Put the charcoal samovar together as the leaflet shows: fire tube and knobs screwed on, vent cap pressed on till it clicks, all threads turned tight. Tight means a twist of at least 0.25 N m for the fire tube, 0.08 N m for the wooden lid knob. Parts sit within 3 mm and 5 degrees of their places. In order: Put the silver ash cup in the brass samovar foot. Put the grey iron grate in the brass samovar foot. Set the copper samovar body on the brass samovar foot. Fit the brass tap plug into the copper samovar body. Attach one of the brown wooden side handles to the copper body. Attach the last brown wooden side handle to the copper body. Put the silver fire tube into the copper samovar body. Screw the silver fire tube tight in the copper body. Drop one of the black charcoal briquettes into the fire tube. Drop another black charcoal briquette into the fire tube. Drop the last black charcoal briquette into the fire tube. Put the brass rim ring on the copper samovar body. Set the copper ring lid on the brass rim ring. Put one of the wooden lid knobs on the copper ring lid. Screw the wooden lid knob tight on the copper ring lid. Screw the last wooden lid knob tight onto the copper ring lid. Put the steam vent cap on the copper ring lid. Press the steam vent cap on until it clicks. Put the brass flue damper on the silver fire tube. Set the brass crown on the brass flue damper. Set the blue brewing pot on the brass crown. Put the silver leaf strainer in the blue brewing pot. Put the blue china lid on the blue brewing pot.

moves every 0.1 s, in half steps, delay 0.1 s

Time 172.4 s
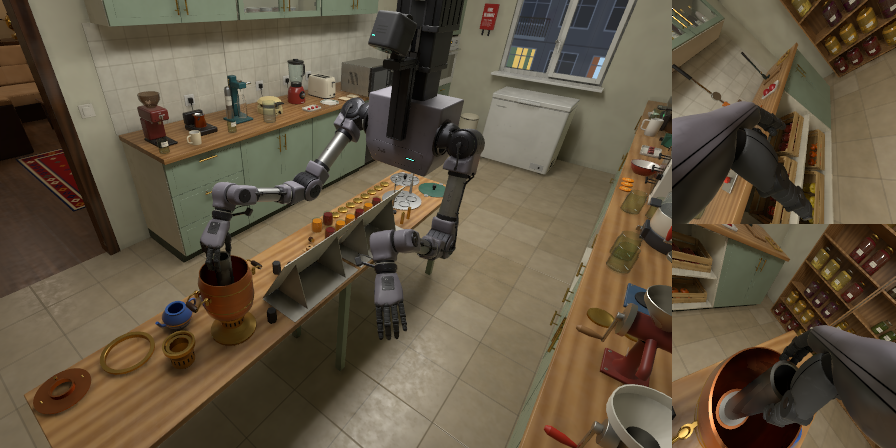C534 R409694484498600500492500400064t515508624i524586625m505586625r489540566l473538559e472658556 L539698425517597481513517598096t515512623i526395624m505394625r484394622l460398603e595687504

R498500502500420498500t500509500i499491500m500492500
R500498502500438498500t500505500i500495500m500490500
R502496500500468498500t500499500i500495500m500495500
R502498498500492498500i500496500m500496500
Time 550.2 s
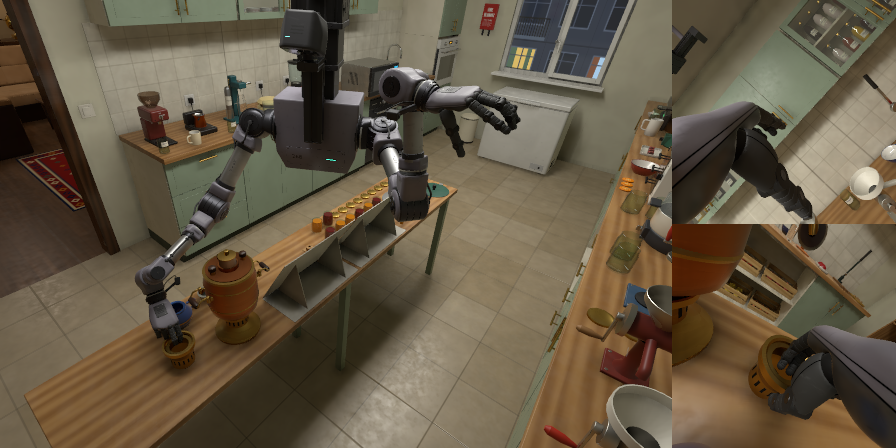C534 R368758456504600496558494419036t515521624i523572625m505572626r489540566l473538559e391676535 L572561422561569462458570558096t515512623i526395624m505394625r484394622l460398603e552623463

R500508500t500506500i500495500m500495500
R500502500502498502500m500495500
Rt500505500i500495500m500494500
R500500500500500500500t500505500i500495500m500494500
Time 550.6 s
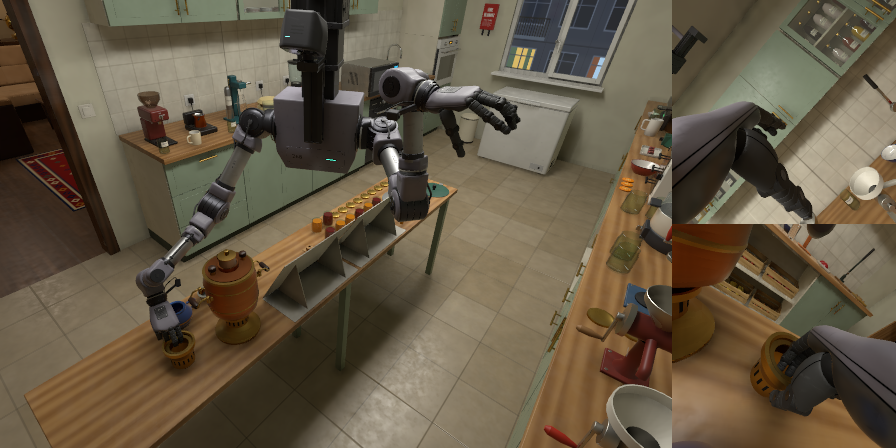C534 R368759456503600496559496419025t515527624i522567625m505567626r489540566l473538559e391675534 L572561422561569462458570558096t515512623i526395624m505394625r484394622l460398603e552623463

R500500500i500495500m500494500
Rt500504500i500495500m500494500
Rt500499500i500495500m500494500
Rt500499500i500495500m500499500
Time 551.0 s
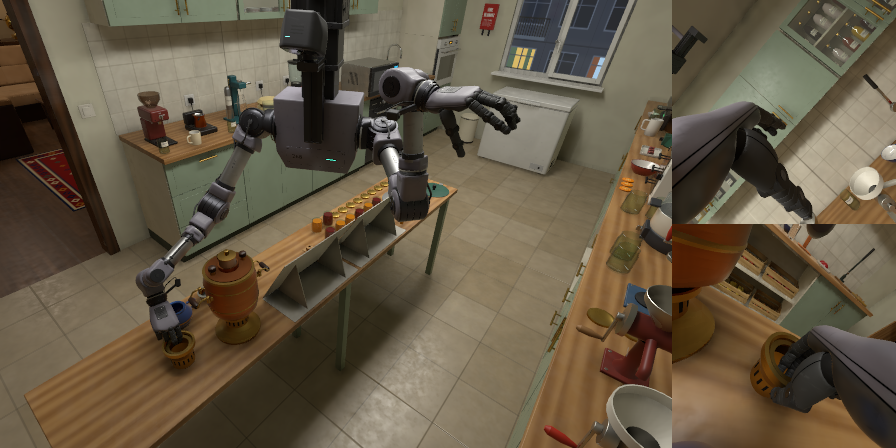C534 R368759456503600496558495419017t515530625i522562625m505561626r489540566l473538559e391675534 L572561422561569462458570558096t515512623i526395624m505394625r484394622l460398603e552623463

Rt500502499i500499500m500498499
Rt501514497i500497499m500495498r500500499l500500499
Rt502523493i499493497m500490496r500500497l500500497
Rt503527490i499488495m500487494
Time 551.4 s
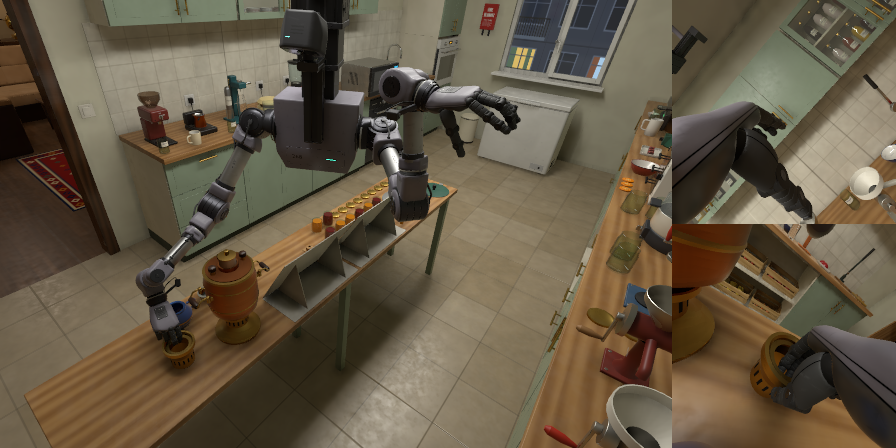C534 R368759456503600496558495419012t515532624i522560625m505559626r489540565l473538559e391675534 L572561422561569462458570558096t515512623i526395624m505394625r484394622l460398603e552623463

Rt503521492i499487495r500500497
Ri499487495m500491495r500500497l500500498
Rl500500498
R500498498m500491496r500500497l500500498
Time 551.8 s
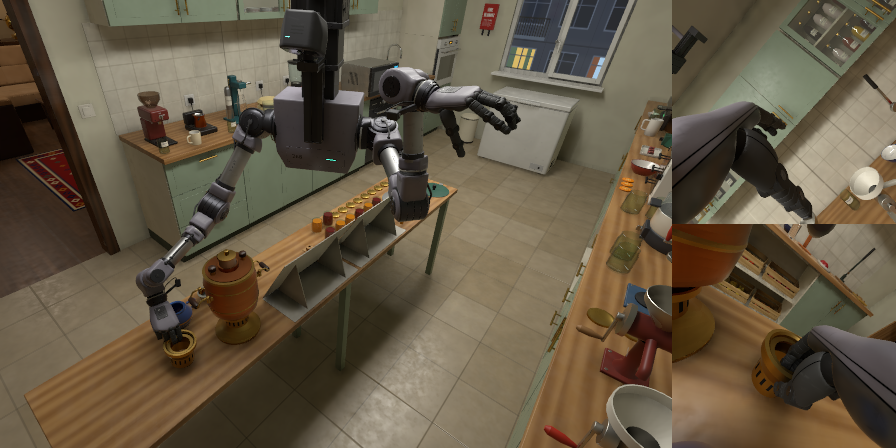C534 R368759456503600496558496419003t515538623i521557624m505555624r489540561l473538556e391675534 L572561422561569462458570558096t515512623i526395624m505394625r484394622l460398603e552623463

Ri499489496r500501497l500501498
hold
Rt502519492m500492496r500501498l500501498
hold
